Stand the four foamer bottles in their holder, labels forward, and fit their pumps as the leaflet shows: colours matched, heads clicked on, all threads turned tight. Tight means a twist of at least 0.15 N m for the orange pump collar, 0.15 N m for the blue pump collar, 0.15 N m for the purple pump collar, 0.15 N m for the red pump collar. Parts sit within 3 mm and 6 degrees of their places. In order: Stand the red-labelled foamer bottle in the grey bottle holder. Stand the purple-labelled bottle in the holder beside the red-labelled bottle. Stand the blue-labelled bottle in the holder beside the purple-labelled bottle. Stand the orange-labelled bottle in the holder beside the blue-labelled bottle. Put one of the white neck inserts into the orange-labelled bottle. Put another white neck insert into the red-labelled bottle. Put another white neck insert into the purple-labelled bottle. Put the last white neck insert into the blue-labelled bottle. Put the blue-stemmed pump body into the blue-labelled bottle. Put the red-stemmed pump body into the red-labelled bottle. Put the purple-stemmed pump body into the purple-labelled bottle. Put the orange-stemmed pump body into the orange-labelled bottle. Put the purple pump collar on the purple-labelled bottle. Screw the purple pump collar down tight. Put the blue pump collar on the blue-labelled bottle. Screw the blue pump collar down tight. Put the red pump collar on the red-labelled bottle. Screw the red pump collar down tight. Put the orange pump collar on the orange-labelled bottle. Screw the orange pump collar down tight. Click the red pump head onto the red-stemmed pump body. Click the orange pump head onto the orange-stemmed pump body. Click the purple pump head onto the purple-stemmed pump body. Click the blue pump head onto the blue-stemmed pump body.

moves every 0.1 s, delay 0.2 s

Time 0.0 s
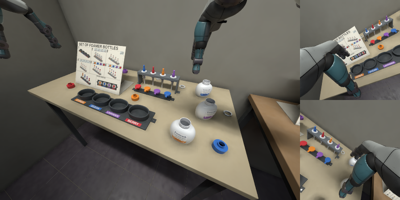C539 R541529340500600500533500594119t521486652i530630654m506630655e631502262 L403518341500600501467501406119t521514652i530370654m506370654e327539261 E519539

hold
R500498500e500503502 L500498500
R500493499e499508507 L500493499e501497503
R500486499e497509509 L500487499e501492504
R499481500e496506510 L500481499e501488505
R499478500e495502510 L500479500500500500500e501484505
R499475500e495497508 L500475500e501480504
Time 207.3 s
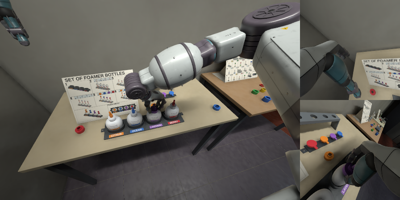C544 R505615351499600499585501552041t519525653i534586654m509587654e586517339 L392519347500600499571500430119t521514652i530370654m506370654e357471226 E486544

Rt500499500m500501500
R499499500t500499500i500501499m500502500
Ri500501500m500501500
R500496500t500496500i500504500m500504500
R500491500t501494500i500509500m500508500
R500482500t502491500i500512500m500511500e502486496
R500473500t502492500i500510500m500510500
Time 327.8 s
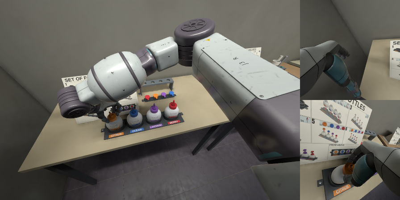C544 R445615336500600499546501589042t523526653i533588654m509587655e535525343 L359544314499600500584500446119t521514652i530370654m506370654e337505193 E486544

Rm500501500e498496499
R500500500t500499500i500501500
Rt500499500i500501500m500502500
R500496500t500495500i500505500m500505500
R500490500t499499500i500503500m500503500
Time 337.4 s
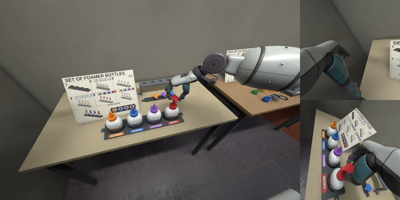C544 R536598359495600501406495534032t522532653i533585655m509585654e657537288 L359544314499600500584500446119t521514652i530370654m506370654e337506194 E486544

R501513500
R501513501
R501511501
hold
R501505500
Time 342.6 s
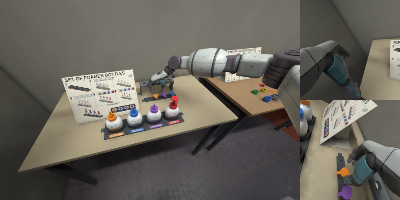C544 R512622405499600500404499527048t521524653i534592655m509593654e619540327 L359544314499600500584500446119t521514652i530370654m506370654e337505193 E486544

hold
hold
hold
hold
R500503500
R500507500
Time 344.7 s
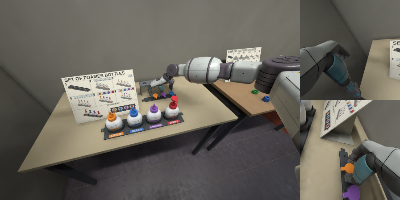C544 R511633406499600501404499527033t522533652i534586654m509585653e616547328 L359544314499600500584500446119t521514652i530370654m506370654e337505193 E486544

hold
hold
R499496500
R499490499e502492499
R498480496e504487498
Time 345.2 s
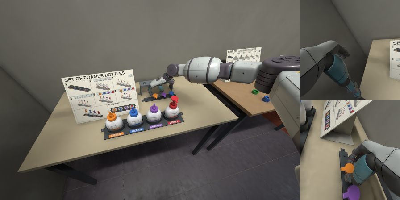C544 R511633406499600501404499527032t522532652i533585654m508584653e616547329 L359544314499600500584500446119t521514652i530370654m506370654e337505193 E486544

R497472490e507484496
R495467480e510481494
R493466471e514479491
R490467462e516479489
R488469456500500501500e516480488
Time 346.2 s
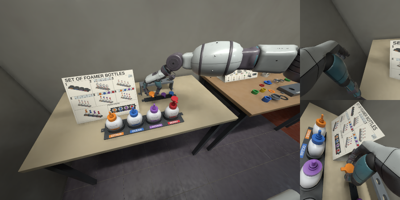C544 R502606379498600502404498527032t522532652i533585654m508585654e626531322 L359544314500600500584500446119t521514652i530370654m506370654e337505194 E486544

R457484467
R455487468
R454485469500500501500e469486516
R454486469e466482516
R454486468
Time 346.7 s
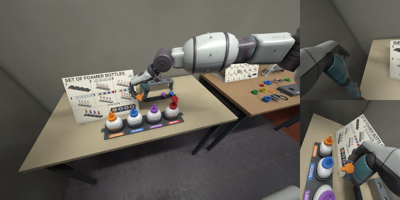C544 R482598361498600501404498527032t522532652i533585654m508585654e618523326 L359544314499600500584500446119t521514652i530370654m506370654e337505193 E486544

R454485469
R455488468500500501500e461486514
R456488470e459487513
R458490472e460487511
R466496477
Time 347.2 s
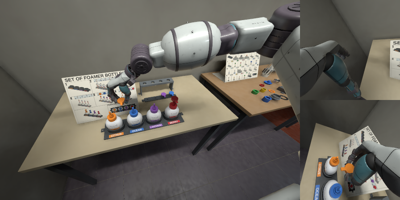C544 R458591345497600501404497527032t522532652i533585654m508585654e599515334 L359544314499600500584500446119t521514652i530370654m506370654e337505193 E486544

R476503483500500501500
R487505491
R495508496
hold
hold
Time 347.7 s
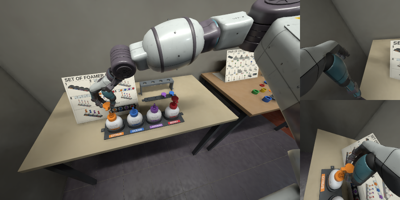C544 R445590336497600501404496528032t522532652i533585654m508585654e584512338 L359544314499600500584500446119t521514652i530370654m506370654e337505193 E486544

hold
hold
R500500500501500500500
hold
hold
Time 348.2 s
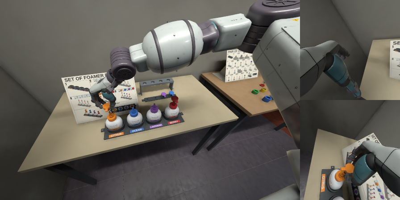C544 R445591336496600501404496527032t522532652i533585654m508585654e584513339 L359544314499600500584500446119t521514652i530370654m506370654e337505193 E486544

hold
R500504500
R500508500499501500500
R500512500
R500513501
R500512500500501500500e498505502
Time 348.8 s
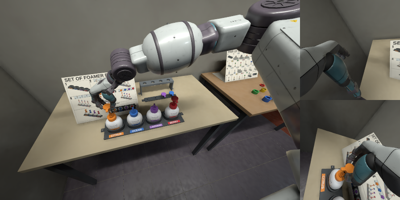C544 R445592336496600502404496528032t522532652i533585654m508585654e584514339 L359544314499600500584500446119t521514652i530370654m506370654e337505193 E486544

R500508500e499503501
R500505500e500499500
R501506500e501504501
R500504500e500503501
Re500501500
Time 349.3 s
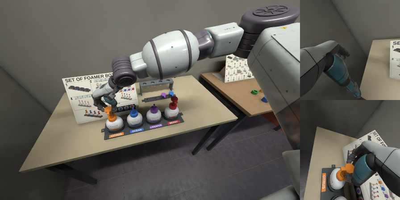C544 R445598337496600501404496529032t522532652i533585654m508585654e583517340 L359545314499600500584500446119t521514652i530370654m506370654e337506194 E486544

R500503500
hold
hold
R500504500
R500507500
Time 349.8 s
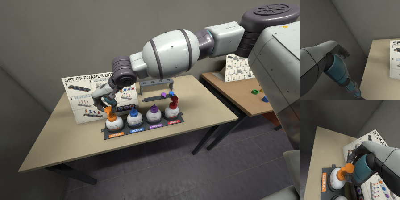C544 R445598336496600501404496529032t522532652i533585654m508585654e583516340 L359544314499600500584500446119t521514652i530370654m506370654e337505193 E486544

R500510500
R501512500
R501513500
R500514501
R500510501
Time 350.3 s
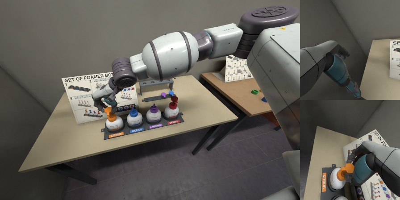C544 R445599337496600502404496529032t521532652i533585654m508585653e582518341 L359544314499600500584500446119t521514652i530370654m506370654e337506194 E486544

hold
R501505500
R500502501
R500499501
R500498500
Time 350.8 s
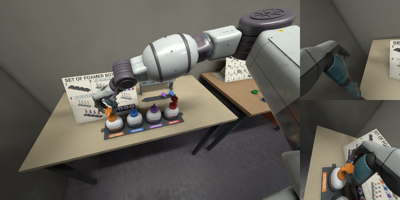C544 R445600336496600502404495529032t521532652i533585654m508585653e582519341 L359544314499600500584500446119t521514652i530370654m506370654e337506194 E486544

R501498500
hold
Rt502526493i499487497m500490497
Rt502522494i499489497m500492497
hold
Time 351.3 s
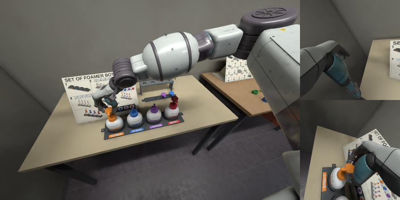C544 R445599336496600501404496529032t521532652i533585654m508585654e583518340 L359544314499600500584500446119t521514652i530370654m506370654e337505193 E486544

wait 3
R500499500
R500500500
R500502500t502516496i499492498m500493498
Rt501506499i500497499m500498499e499499501
Rt500499500i500501500m500501500
hold
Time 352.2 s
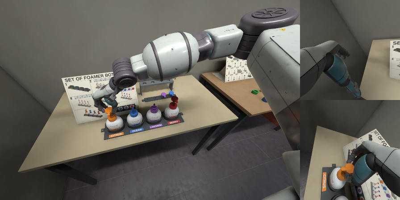C544 R445599336496600501404496529033t521532652i534585654m509585654e583518340 L359544314499600500584500446119t521514652i530370654m506370654e337505193 E486544

Ri500501500m500501500
Rt500499500i500501500m500501500
Rt500498500i500503500m500503500
Rt500494500i500505500m500506500
Rt500494500
Rm500502500
Rt500498501m500500501
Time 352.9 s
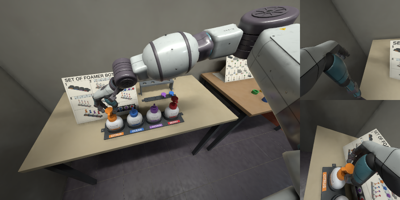C544 R445600336496600501404496529042t521528653i534590654m509590654e583518340 L359544314499600500584500446119t521514652i530370654m506370654e337505193 E486544

hold
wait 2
R500499500
R500495501
R502490502
R508483507
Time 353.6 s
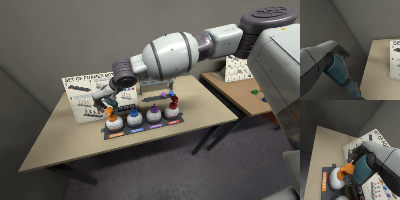C544 R445599336496600501404496529049t521523654i534592654m509592655e583518340 L359544314499600500584500446119t521514652i530370654m506370654e337505193 E486544

R516478513500499500500e519485491
R526478523i499500500 Le500500500
R534483531
R540488537
R544499538499500499500
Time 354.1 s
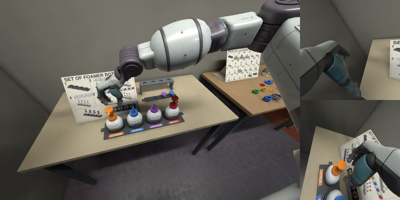C544 R453590343496600502404496528049t521523654i534592654m509592655e590512337 L359544314500600500584500446119t521514652i530370654m506370654e337506193 E486544

R545500541
R544501541
R544504540500500499500e529512487
R543508539e525512488
R542513538500500499500e522515490
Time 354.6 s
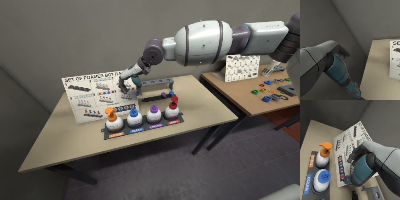C544 R475589363496600501404496528049t521523654i533592654m509592655e610518330 L359544314500600500584500446119t521514652i530370654m506370654e337506193 E486544

R541521537e518519492
R540523537500500499500e515518493
R540527535e513520494
R540526536500500499500e512518494
R539526536e508516496
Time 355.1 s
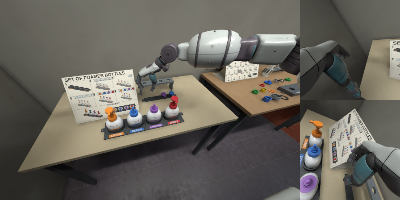C544 R496597382497600501404497528049t521523654i533592654m509592655e621525324 L359544314500600500584500446119t521514652i530370654m506370654e337505193 E486544

R540528535500500499500
R539527535
R539529534500500499500
R536528533e500517501
R529528526e498513502
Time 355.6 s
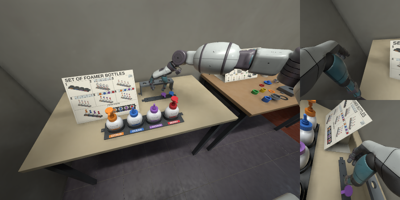C544 R516611400498600501404498528049t521523654i533592654m509592655e625536322 L359544314499600500584500446119t521514652i530370654m506370654e337506193 E486544

R520526519
R511520510
R505515504
hold
R500502500
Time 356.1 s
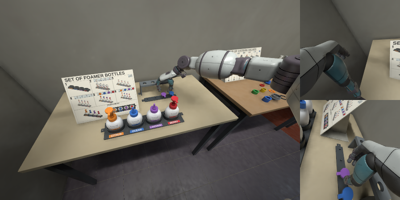C544 R528623410498600501404498528049t521523654i533592654m509592655e625543323 L359544314499600500584500446119t521514652i530370654m506370654e337505193 E486544

hold
hold
R500503500
R500507500
R500512500
R500515500
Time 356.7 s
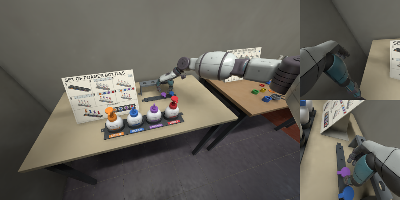C544 R528625410499600501404498528049t521523654i533592654m509592655e625544323 L359544314499600500584500446119t521514652i530370654m506370654e337505193 E486544

R500516500
R500514500t500503500m500498500
R499510500t500504500i500496501m500496500e497500502
R499506500e498499501
R499502500t500504499i500499500
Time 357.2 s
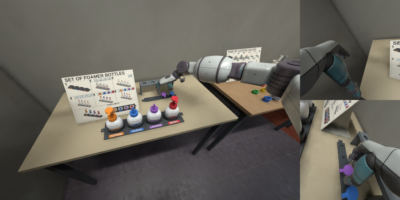C544 R528632410499600501404499528048t521524654i533592654m509592655e624547323 L359544314499600500584500446119t521514652i530370654m506370654e337505193 E486544

Rt500501500i500498500
hold
Rt500499500i500498500m500498500
Ri500495500m500495500
Ri500494500m500495500
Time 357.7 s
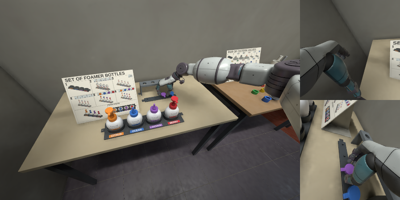C544 R528634410499600501404499528041t521527653i533588655m509588655e623548324 L359544314499600500584500446119t521514652i530370654m506370654e337505193 E486544

Ri500494500m500495500
Ri500493500m500495500
Ri500499500m500498500
Rt501514498i499493498m500495498
R501500500500500499500t503528493i499488495m500490495
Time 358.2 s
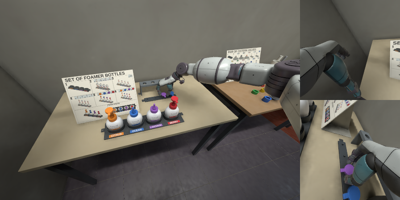C544 R528634410499600501404499528037t521526653i533582655m509582655e623548324 L359544314499600500584500446119t521514652i530370654m506370654e337505193 E486544

Rt504537489i498482494m499485493
hold
Ri497481494m499484493
Rm500484494
hold
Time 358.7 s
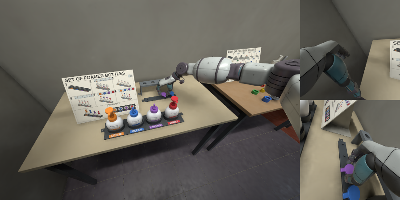C544 R528634410500600501404499528032t521529653i534581655m508581654e623547324 L359544314499600500584500446119t521514652i530370654m506370654e337505193 E486544

hold
R500496500
R500490500
R498480496
R496473491
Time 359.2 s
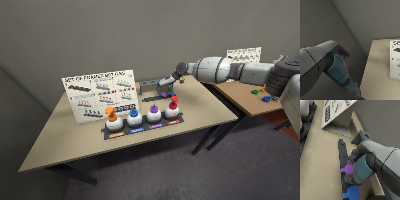C544 R528633410500600501404499528032t521529653i534581655m509582654e623547324 L359544314499600500584500446119t521514652i530370654m506370654e337505193 E486544

R492467481e511482493
R490466472500501500500e514479490
R486468463e515479488
R484469458499501501500e515480487
R483472454499502501500e516484486
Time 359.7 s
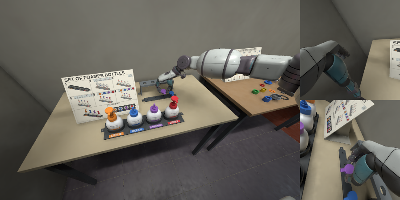C544 R524618401500600502404499529032t521529653i534581655m509581654e628540320 L359544314500600500584500446119t521514652i530370654m506370654e337506193 E486544

R483472454e514486487
R482470455499501500500e511486489
R482469455499501500500e509485490
R482472454498501500500e507485492
R482472455499501500500
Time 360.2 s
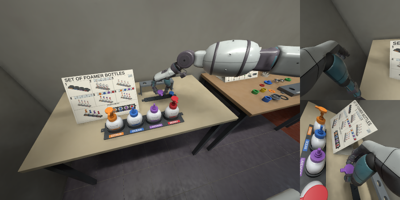C544 R515603379499600501405499531032t521529653i534581655m509581654e635531314 L359544314499600500584500446119t521514652i530370654m506370654e337505193 E486544

R484475457499501500500
R484477460499501501500
R487485467499501501500
R491495475499501500500
R495502486e499495500
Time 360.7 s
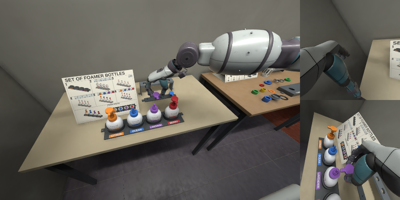C544 R507591357498600501406498533032t521529653i534581655m509581654e638525310 L359544314500600500584500446119t521514652i530370654m506370654e337505193 E486544

R497505495e499498501
R499504499e499501501
Re501503500
hold
hold
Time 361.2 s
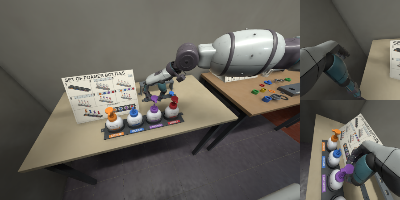C544 R505591351499600500406499534032t521529653i534581655m509581654e638524310 L359544314499600500584500446119t521514652i530370654m506370654e337505193 E486544

hold
R500504501
R500508501500501500500
R500512500t505535489
R500513499500501501500
R500512500
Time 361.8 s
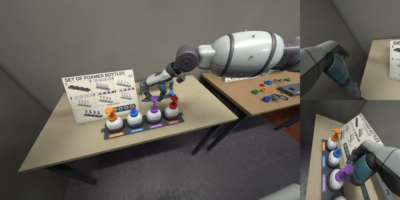C544 R505593352499600500406499534032t521529653i534581655m509581654e638525310 L359544314499600500584500446119t521514652i530370654m506370654e337505193 E486544

R501509500
R500505500e499499502
R500504500e499498501
hold
hold
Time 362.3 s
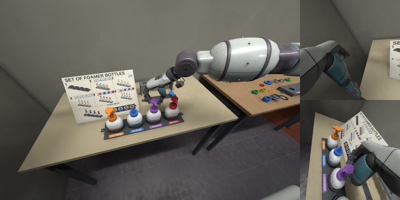C544 R505597352498600500406498535032t522529653i534581655m509581654e638527310 L359544314499600500584500446119t521514652i530370654m506370654e337505194 E486544

hold
R500505500
R500508500
R500511500
R501512500
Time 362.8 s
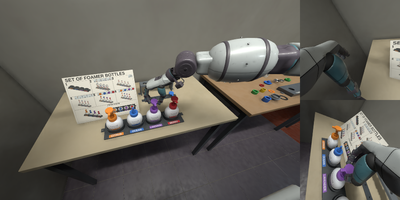C544 R505598352498600500406498535032t522529653i534581655m509581654e638527311 L359544314499600500584500446119t521514652i530370654m506370654e337506194 E486544

R501513500
R501514500
hold
Rt503535489
R501505500
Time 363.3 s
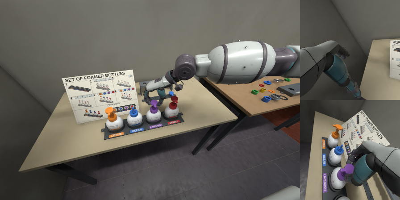C544 R505601352497600500406498535032t522529653i534581655m509581654e638528311 L359544314499600500584500446119t521514652i530370654m506370654e337506194 E486544

R501502501
R501499501499499499500
R501498500499497500500
R500498500500496500500
R500498500500495500500
hold
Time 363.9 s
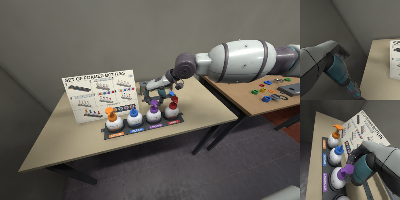C544 R505600352498600499406498534032t521529653i534581655m509581654e638528311 L359544314499600500584500446119t521514652i530370654m506370654e337505193 E486544

hold
hold
R501500501
hold
R501501500
R500502500t503527493i498486496m499487495
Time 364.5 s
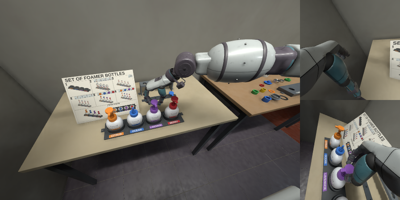C544 R505599352498600499404498529032t521529653i534581655m509582654e638528311 L359544314499600500584500446119t521514652i530370654m506370654e337505193 E486544

Rt501509499i499495499m500496499
Rt500499500i500501500m500501500
hold
Ri500501500m500501500
Rt500500499i500501500m500501500
Rt500498500i500503500m500503500
Rt500495500i499508500m500508500
Rt500494501i499510500m500510500
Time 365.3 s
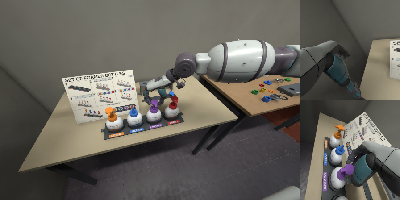C544 R505600352498600499404498529037t521526653i534584655m509584655e638528311 L359544314499600500584500446119t521514652i530370654m506370654e337505193 E486544

Rt500497500i500506500m500506500
Rt500501500i500502500
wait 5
R500499500
R501496501e500496500
R502492503e500495498
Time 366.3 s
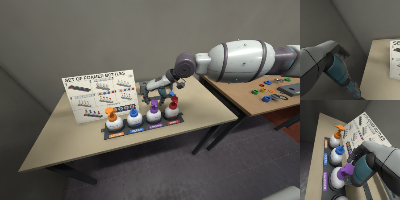C544 R505600352498600499404498529049t521523653i534592655m509593655e638529311 L359544314499600500584500446119t521514652i530370654m506370654e337505193 E486544

R506488510e502496497
R512487519e504497495
R520490531500499500500
R525496540
R528503545
